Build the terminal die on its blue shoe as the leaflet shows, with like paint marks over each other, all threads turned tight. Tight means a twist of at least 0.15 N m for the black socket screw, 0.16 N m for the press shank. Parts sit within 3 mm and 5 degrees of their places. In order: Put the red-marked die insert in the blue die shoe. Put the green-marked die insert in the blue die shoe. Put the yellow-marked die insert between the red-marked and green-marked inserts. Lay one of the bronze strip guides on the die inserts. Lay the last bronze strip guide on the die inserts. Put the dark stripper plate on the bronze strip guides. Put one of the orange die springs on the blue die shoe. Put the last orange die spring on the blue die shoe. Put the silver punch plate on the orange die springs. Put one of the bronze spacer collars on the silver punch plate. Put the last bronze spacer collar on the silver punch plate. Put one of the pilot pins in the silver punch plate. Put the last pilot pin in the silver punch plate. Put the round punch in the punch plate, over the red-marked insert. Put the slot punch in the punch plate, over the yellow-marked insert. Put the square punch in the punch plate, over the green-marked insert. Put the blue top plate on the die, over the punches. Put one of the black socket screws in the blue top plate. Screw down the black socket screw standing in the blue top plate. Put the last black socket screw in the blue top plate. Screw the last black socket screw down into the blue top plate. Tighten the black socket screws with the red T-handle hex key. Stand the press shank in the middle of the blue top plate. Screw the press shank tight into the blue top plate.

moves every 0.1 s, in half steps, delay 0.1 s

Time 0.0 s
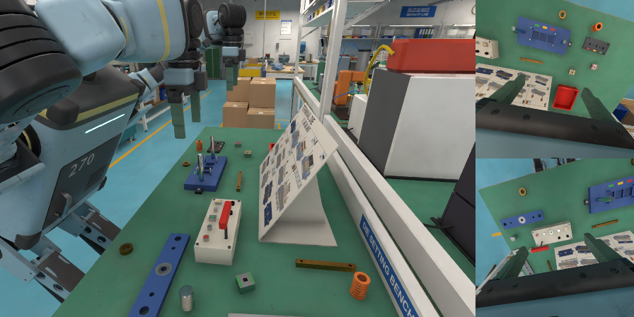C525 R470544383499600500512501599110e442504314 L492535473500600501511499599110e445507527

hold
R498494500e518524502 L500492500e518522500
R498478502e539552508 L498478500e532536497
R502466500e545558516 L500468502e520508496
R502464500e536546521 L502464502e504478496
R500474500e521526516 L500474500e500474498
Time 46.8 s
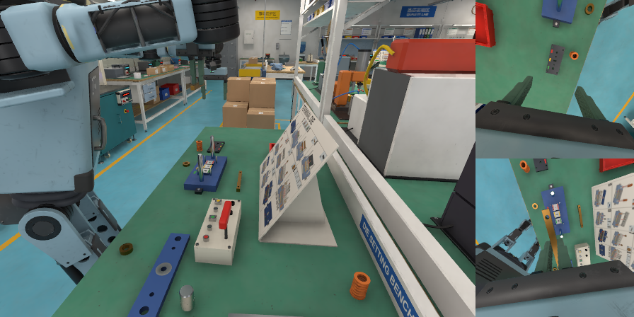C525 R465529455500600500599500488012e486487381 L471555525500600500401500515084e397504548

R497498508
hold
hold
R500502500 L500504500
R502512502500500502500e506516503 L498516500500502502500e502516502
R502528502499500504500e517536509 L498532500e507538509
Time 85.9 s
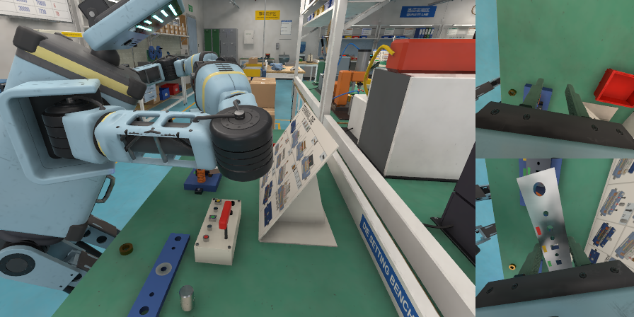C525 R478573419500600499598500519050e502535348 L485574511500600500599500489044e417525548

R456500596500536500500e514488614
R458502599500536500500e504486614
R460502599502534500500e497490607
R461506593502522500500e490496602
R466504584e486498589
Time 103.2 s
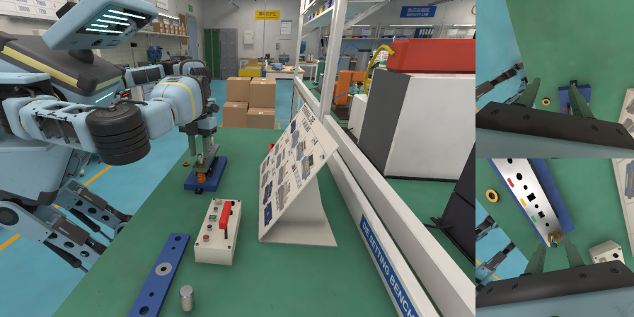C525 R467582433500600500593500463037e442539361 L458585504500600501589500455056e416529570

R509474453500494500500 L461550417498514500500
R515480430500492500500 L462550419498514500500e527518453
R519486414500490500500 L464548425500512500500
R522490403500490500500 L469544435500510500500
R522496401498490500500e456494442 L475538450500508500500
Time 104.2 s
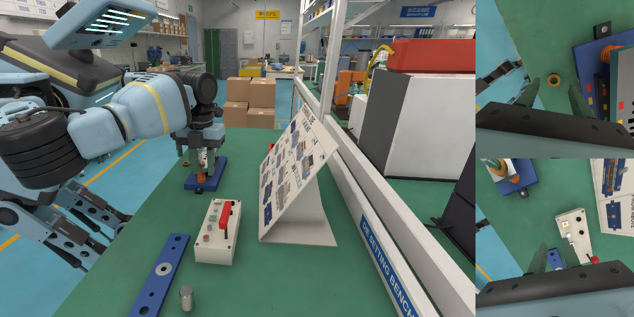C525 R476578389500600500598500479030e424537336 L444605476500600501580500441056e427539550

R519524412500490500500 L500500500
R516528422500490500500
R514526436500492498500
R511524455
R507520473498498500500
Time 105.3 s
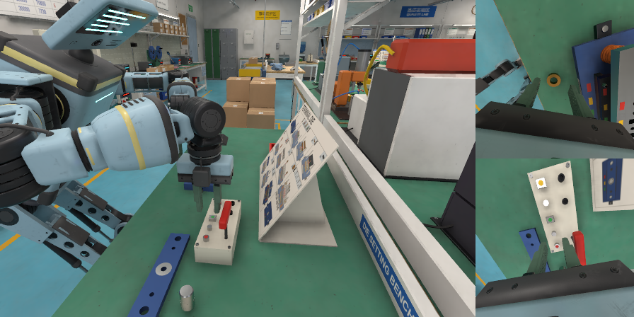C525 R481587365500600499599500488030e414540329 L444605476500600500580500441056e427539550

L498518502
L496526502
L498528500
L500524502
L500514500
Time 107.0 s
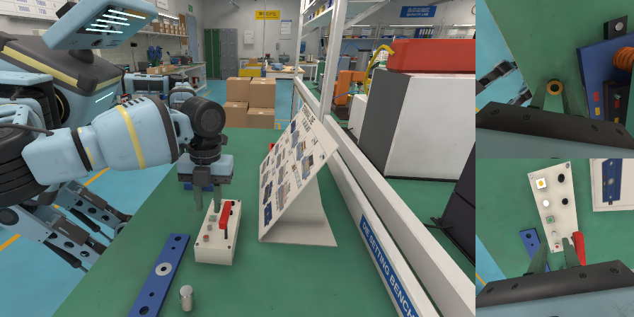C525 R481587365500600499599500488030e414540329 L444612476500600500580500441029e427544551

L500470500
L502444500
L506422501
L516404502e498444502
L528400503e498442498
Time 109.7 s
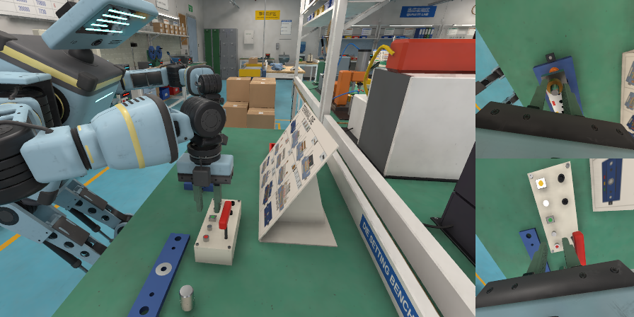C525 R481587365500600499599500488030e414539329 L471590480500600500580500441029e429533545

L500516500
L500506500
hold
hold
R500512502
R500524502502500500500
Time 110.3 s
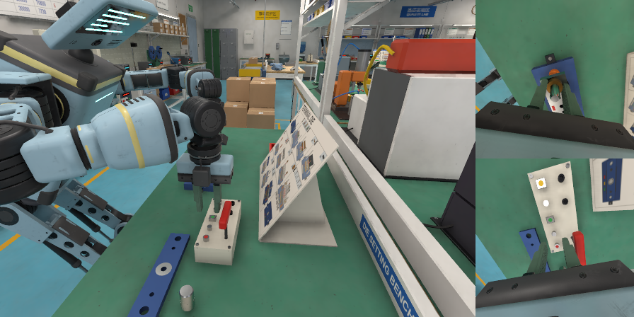C525 R481587365500600499599500488030e414539329 L471592480500600500580500441029e429534545

R498538502
R498546502
R498548502
R500540500
R500526500
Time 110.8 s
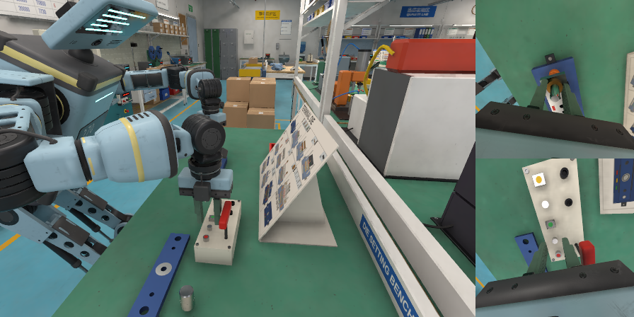C525 R481597365500600500599500488030e413542329 L471592480500600500580500441029e429534545

R500516500
hold
R500502500
R500500500500500500470 L500502500502500500510
L500502500502500500508
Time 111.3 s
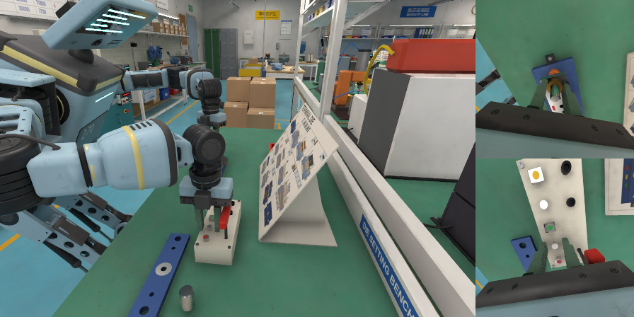C525 R481601365500600500599500488029e413543329 L471592480500600500580500441029e429534545

hold
hold
hold
hold
R500490500 L500490500498500500500
R500478500 L500476500
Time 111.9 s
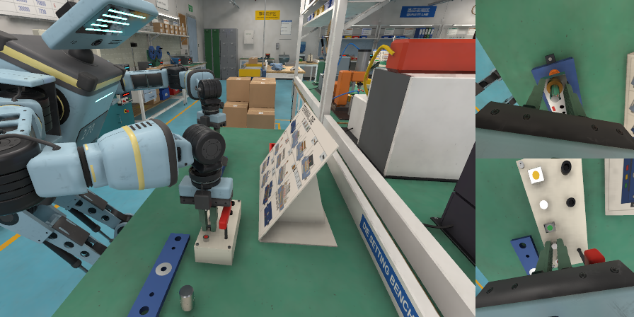C525 R481600365500600500599500488011e413543329 L471591480500600500580500441037e429534545

R500466500 L500456500
R500460500 L500442502500502500508
R500456500 L497440508
R500456504 L488448521
R502456520 L476460541
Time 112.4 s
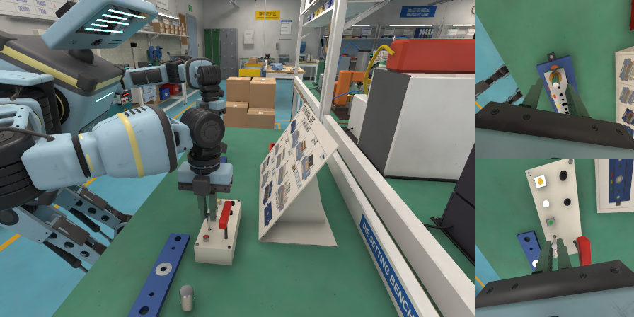C525 R481590365500600500599500488011e413540329 L470578482500600500580500440045e427527547

R502458538 L464470558
R504460564 L455476573
R507464586e544486534 L450480579
R506470598e551484543 L448486584e450490581
R504476600 L448490582
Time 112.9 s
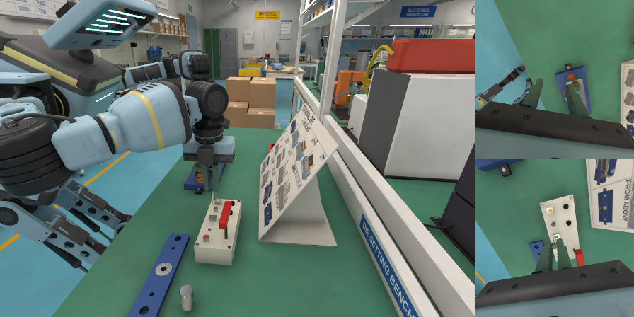C525 R482580384500600500599500488011e423537336 L458571501500600500580499440045e418524567

R504482600 L453496575
R506486602 L458502567
R504492604 L467510556
R501496604 L476514543
R496500603 L486516524
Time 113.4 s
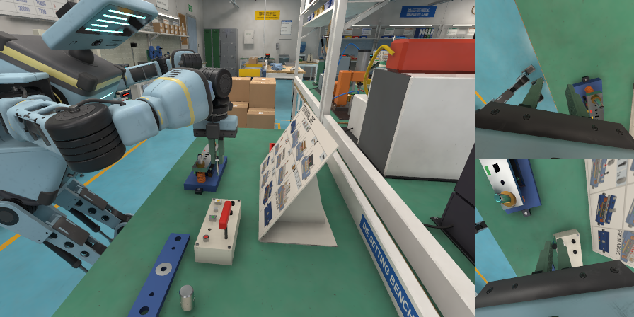C525 R483576412500600500599500488011e437536352 L448572518500600499580500440045e405526582

R492502601e539494568 L495514511
R486504602e535494569
R480504601e531496571
R474504599e527500570 L500500500
R469502596e523494570
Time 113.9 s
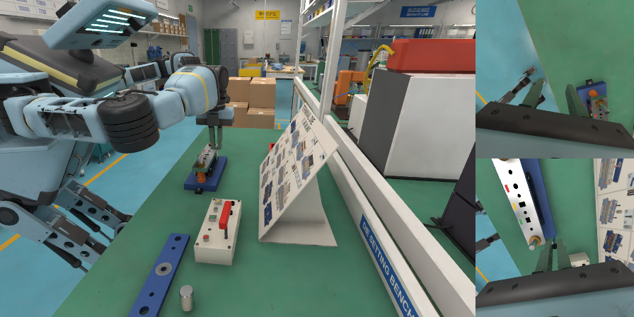C525 R479577439500600500599500488011e446535371 L448574519500600500580500440045e404527583

R467504588
R468500578
R472504561
R477506549
R485508530
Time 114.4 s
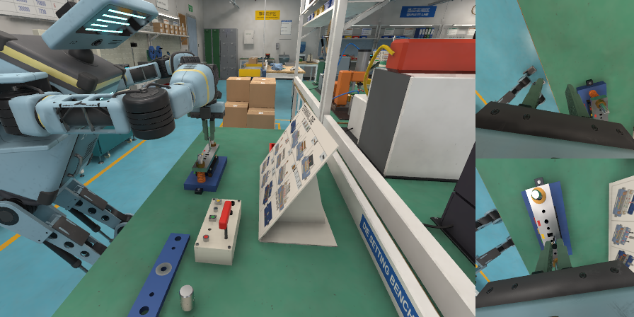C525 R472578457501600500599499488011e449535384 L447574519500600500580500440045e404527583

R493510515
R499506506
hold
R500500500
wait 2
R498502500
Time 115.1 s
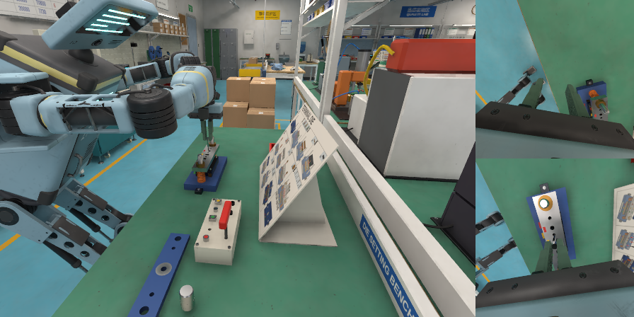C525 R470579461501600500599499488011e450535387 L447574519500600500580500440045e404527583

R496506500
R498508498
R498510498
R500512500
R500512500
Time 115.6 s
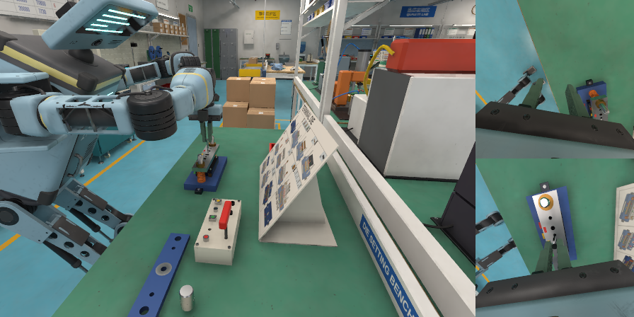C525 R470582460501600500599499488011e450537387 L447574519500600500580500440045e404527583

R500510500
R500510500
R500512500
R500512500
R500512500
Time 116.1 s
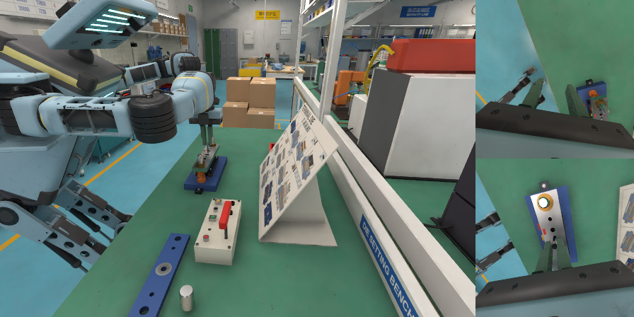C525 R470585461501600500599499488011e450538387 L447574519500600500580500440045e404527583

R500512500
R500512500
R500512500
R500512500
R500510500
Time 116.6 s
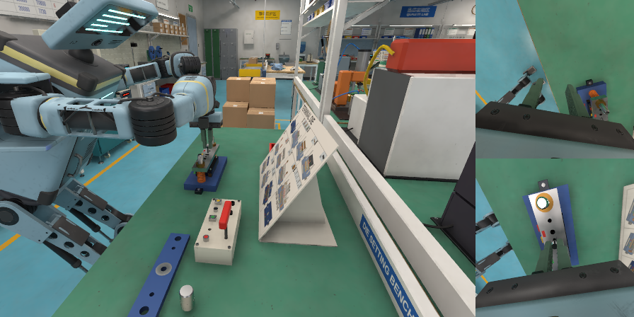C525 R470588461501600500599499488011e450540387 L447574519500600500580500440045e404527583

R500510500
R500512500
R500512500
R500512500
R500510500
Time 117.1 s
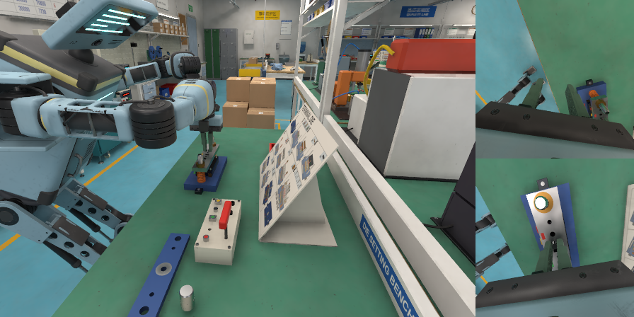C525 R470591461501600500599499488011e450542387 L448574519500600500580500440045e404527583

R500508500
hold
hold
R500502500500500502510
R500502500500500502508
hold
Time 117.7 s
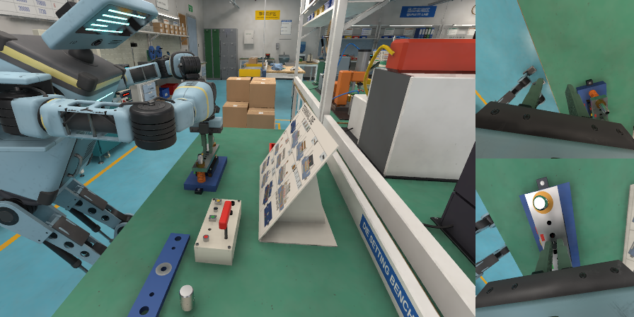C525 R470592461500600500599500488013e450542387 L447574519500600500580500440045e404527583

hold
R500498500
R500488500
R500478498
R501464490
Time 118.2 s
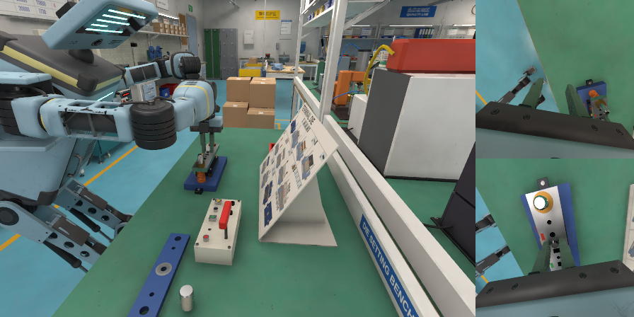C525 R470590460500600500599500488019e450541387 L448574519500600500580500440045e404527583

R504456476500500500511
R509454449
R512460424
R515466410
R518476404
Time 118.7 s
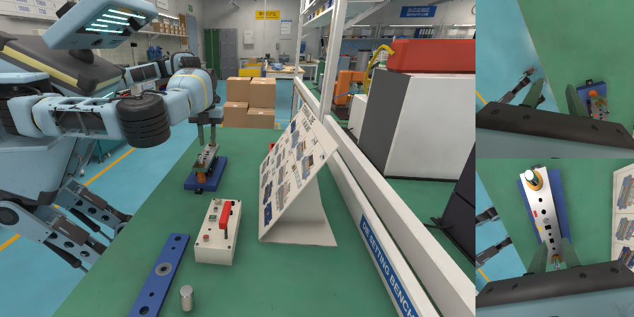C525 R472579445500600500599500488030e447536374 L448574519500600500580500440045e404527583

R518486402
R518494402
R520502399e465498429
R520510401
R520518401
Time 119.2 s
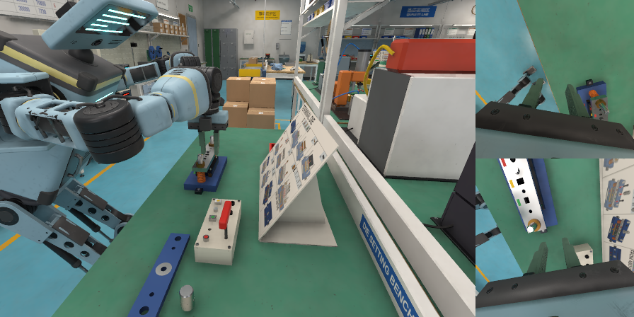C525 R477578418500600500599500488030e438536354 L447574519500600500580500440045e404527583

R519524406
R519530406
R517538408
R514540418
R513540428
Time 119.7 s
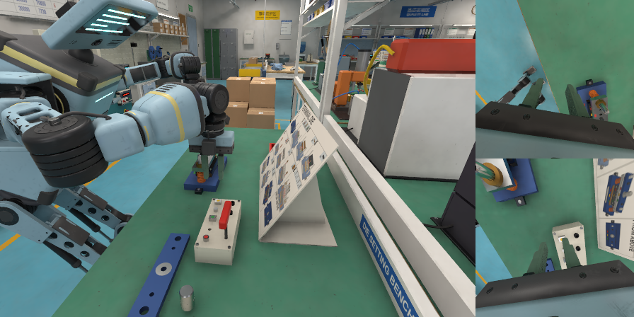C525 R481586395499600500599501488030e429540342 L447574519500600500580500440045e404527583

R510534443
R508530457
R504524476
R501516488
R502508496
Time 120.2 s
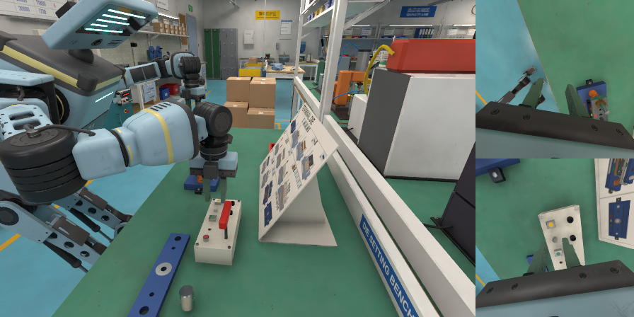C525 R483594383499600500599501488030e423543336 L447574519500600500580500440045e404527583

hold
hold
hold
R500498500500498500500
hold
R500500500
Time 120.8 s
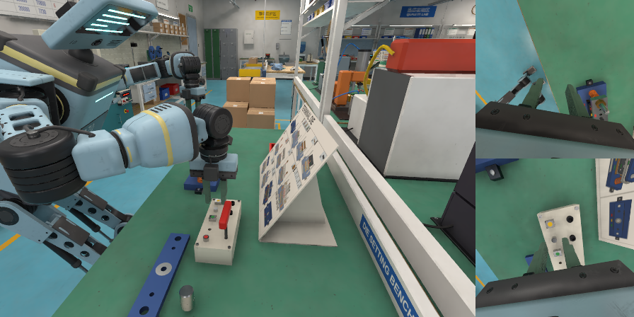C525 R483594383499600500599501489030e423543336 L447574519500600500580500440045e404527583

hold
R500502500
R498508500500500498500
R498518500e496500496
R498526498e498502498
R500526498e500506500
R498522500e500506500
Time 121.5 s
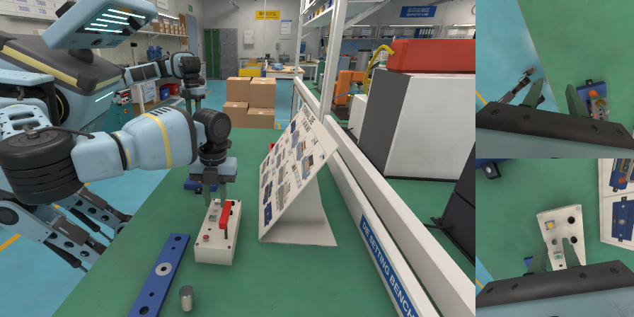C525 R483597383500600500599500489030e422543336 L447574519500600500580500440045e404527583

R500514500
R500506500
hold
R500500500500500500470
hold
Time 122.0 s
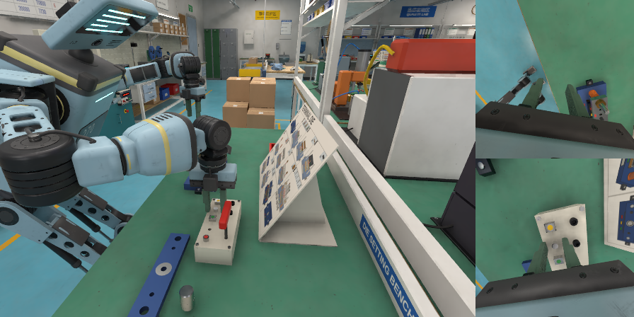C525 R483601383500600500599500489030e422544336 L447574519500600500580500440045e404527583

R500500500
hold
hold
hold
R500488500
R500474500
